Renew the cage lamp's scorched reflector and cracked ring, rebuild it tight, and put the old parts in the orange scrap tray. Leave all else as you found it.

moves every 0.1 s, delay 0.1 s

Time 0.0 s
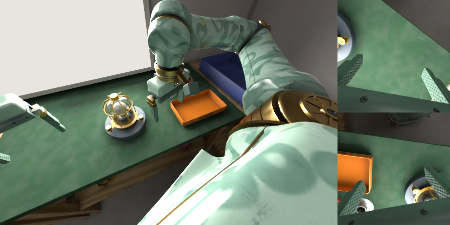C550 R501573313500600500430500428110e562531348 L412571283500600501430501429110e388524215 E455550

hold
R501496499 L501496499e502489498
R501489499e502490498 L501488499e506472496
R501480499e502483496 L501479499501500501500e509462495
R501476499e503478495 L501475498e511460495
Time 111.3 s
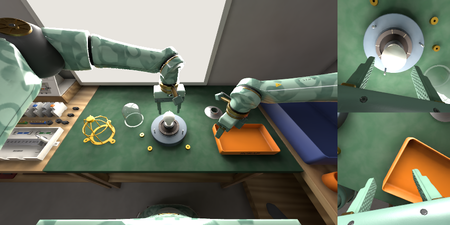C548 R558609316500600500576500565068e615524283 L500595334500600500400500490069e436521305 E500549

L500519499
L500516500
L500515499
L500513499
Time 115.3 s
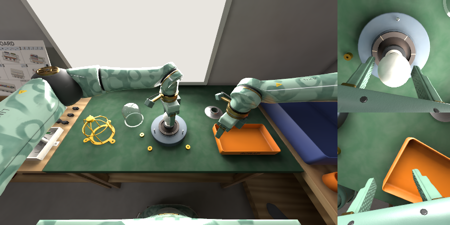C548 R558609316500600500576500565068e615524283 L500605333500600500465500594068e433542307 E500549

L500500499500525500500
L500500500500546500500
L500499500500555500500
L500498500500557500500
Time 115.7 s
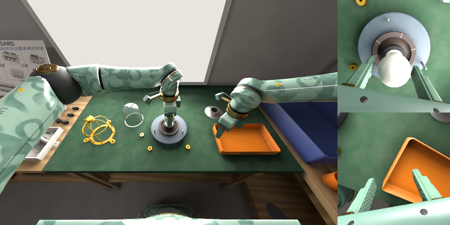C548 R558609316500600500576500565068e615524283 L500605333500600500511500599068e433539307 E500549

L500499499500556500500
L500500500500557500500
L500500500500557500500
L499499500500558500500
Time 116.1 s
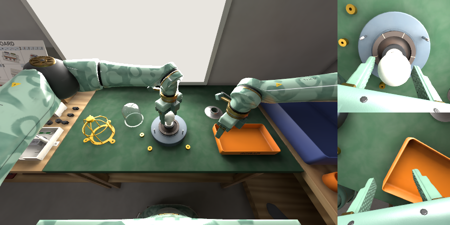C548 R558609316500600500576500565068e615524283 L500605333500600500583500555068e434535307 E500549

L499499499500557500500
L500499499500557500500
L500499499499557500500
L500499500500556500500
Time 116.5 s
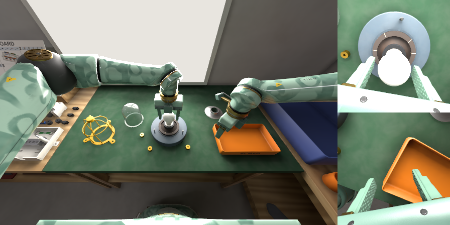C548 R558609316500600500576500565068e615524283 L500605333500600500596500472068e435532307 E500549

L500499500500557500500
L500500500500557500500
L500500500500557500500
L500499499500557500500
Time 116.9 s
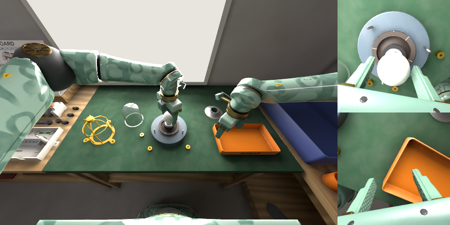C548 R558609316500600500576500565068e615524283 L500605333500600500550500413068e436530307 E500549

L500499499500557500500
L500499499500557500500
L500499500500557500500
L500499500500553500500
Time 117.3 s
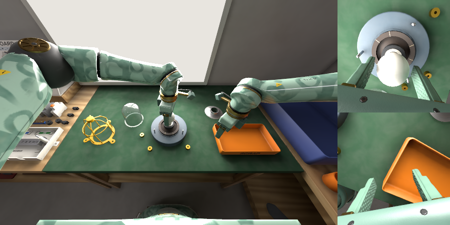C548 R558609316500600500576500565068e615524283 L500605333500600500465500406068e436528307 E500549

L499500500499533500500
hold
L500500499500501500500
hold
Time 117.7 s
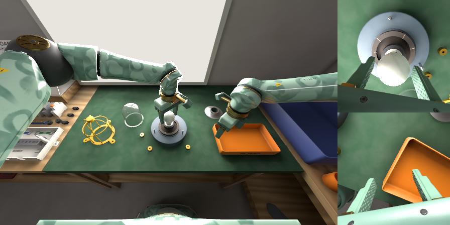C548 R558609316500600500576500565068e615524283 L500605333500600500424500435068e437527306 E500549

L500499500500500500478
L500499500
L501499499500496501500
L501499499501476500500
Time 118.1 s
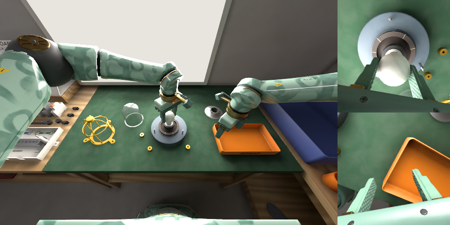C548 R558609316500600500576500565068e615524283 L500605333500600500424500435053e437527306 E500549

L501499499500454500500
L501499499500444500500
L501499499501443500500
L501499499501443500500
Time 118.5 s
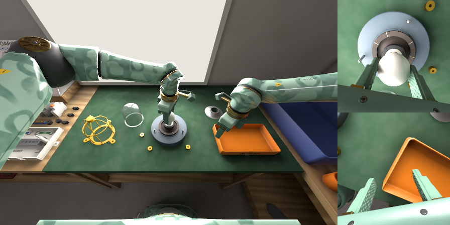C548 R558609316500600500576500565068e615524283 L500605333500600500482500402053e437528307 E500549

L501499499501443500500
L501499499501442500500
L501499499501442500500
L501499499501443500500
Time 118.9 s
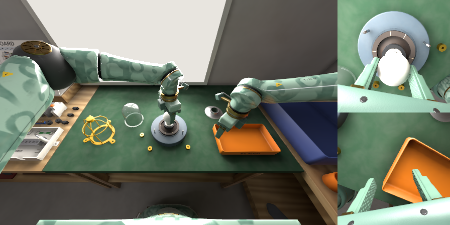C548 R558609316500600500576500565068e615524283 L500605333500600500555500417053e436529307 E500549

L501499499501443500500e497509501
L501499499501442500500
L501499499501442501500
L501499499501442501500
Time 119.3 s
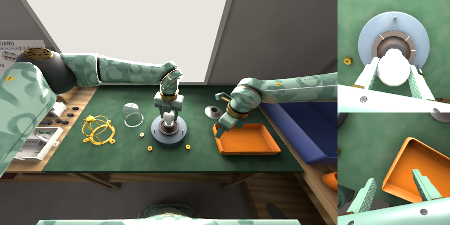C548 R558609316500600500576500565068e615524283 L500605333500600500599500488053e435533307 E500549

L501499499500443501500
L501499499500443500500
L501499499500442500500
L501499499500443500500
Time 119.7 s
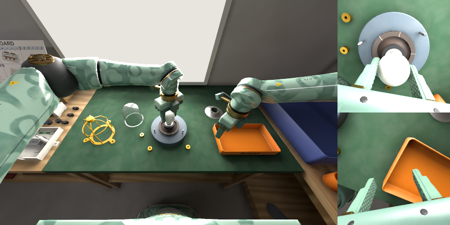C548 R558609316500600500576500565068e615524283 L500604333500600500573500569053e434536307 E500549

L501499498500443500500
L501499498500443500500
L501499498500447500500
L501499498500467500500
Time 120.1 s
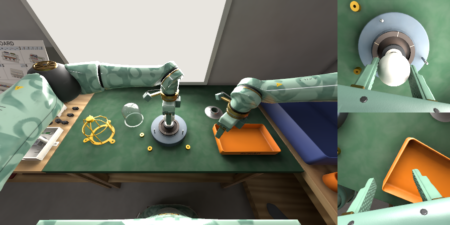C549 R558609316500600500576500565068e615524283 L500604333500600500494500600053e433539307 E500549

L501499498500489500515
hold
hold
hold
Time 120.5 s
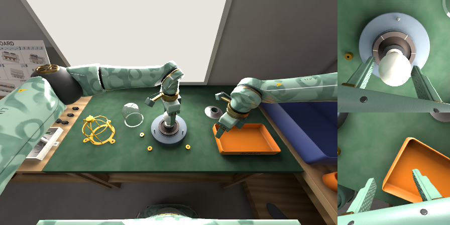C548 R558609316500600500576500565068e615524283 L500604333499600500465500594068e433541307 E500549

L499500500500504500500
L500500500500524500500
L500499500500545500500
L500499500500555500500
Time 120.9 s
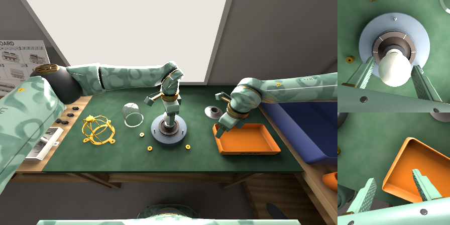C548 R558609316500600500576500565068e615524283 L500604333499600500481500598068e433540307 E500549

L500499499500557500500
L500499499500557500500
L499500500499557500500
L500499500499556500500
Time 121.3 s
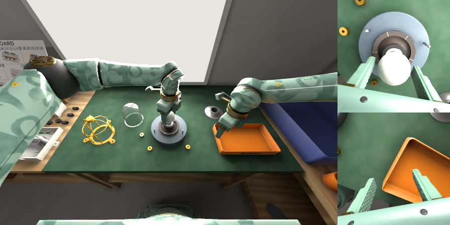C548 R558609316500600500576500565068e615524283 L500604333500600500570500572068e434535307 E500549

L500499499500556500500
L500499499500558500500
L500499500500558500500
L500500500499557500500
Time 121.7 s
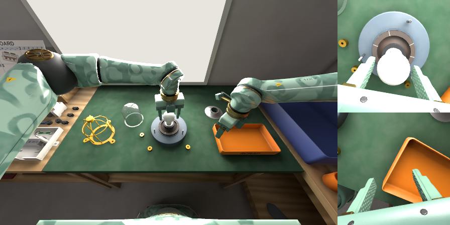C548 R558609316500600500576500565068e615524283 L500604333500600500600500504068e435532307 E500549

L500499500499556500500
L499499500500557500500
L500499499500557500500
L500499499500557500500
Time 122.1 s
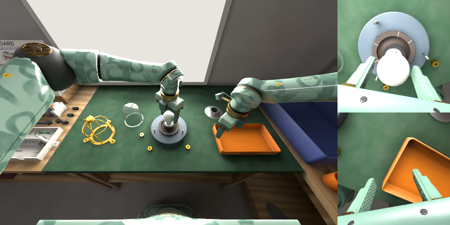C548 R558609316500600500576500565068e615524283 L500604333500600500567500426068e436530307 E500549

L500500499499557500500
L500500500499557500500
L500499500500557500500
L499499500500556500500
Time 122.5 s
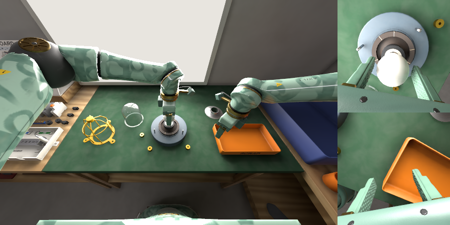C548 R558609316500600500576500565068e615524283 L500604333500600500486500401068e437528307 E500549

L500499499500552500500
L500500500500533500500
L500500500500511500478
hold
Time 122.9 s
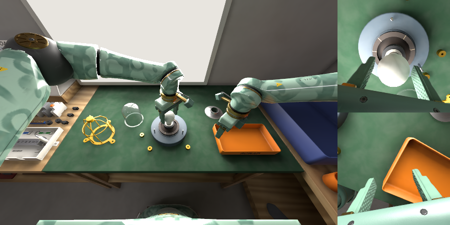C548 R558609316500600500576500565068e615524283 L500604333500600501425500434068e437526306 E500549

hold
hold
L500499499500496500500
L500499499500476500504
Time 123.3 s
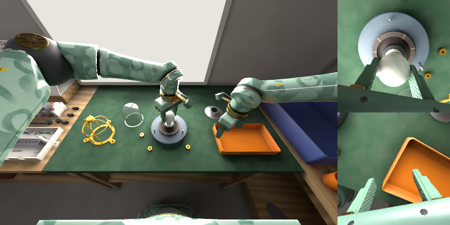C548 R558609316500600500576500565068e615524283 L500604333500600501425500433053e437526306 E500549

L500499499500454500500
L500499499500445500500
L500499499500443500500
L500499499500443500500
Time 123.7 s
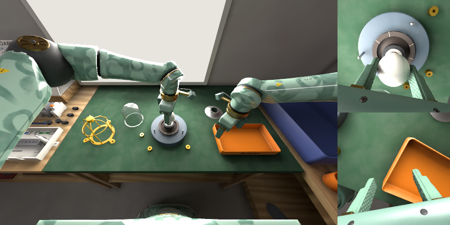C548 R558609316500600500576500565068e615524283 L500604333500600500482500402053e437527306 E500549

L500499499500443500500
L500499499501443500500
L500499499501442500500
L500499498501443500500
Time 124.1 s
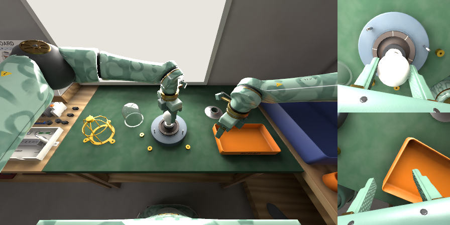C548 R558609316500600500576500565068e615524283 L500604333500600500565500424053e436529307 E500549

L500499498501444500500
L500499498501443500500
L500499498500443500500
L501499498500443500500
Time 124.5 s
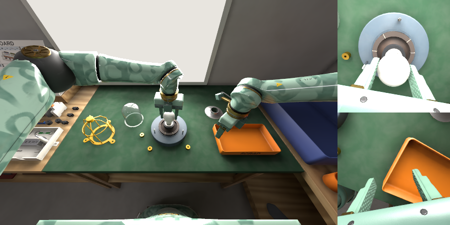C548 R558609316500600500576500565068e615524283 L500604334500600500599500511053e434532307 E500549

L501499498500444500500e500511501
L501500498500443500500
L501500498500443500500
L501500498500443500500
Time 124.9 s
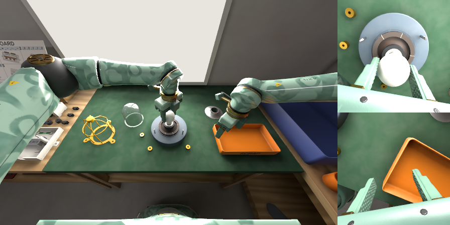C548 R558609316500600500576500565068e615524283 L500604334500600501564500577053e434535307 E500549

L501500498500443500500
L501500499500443499500
L501499499500447499500
L501498499500468500500
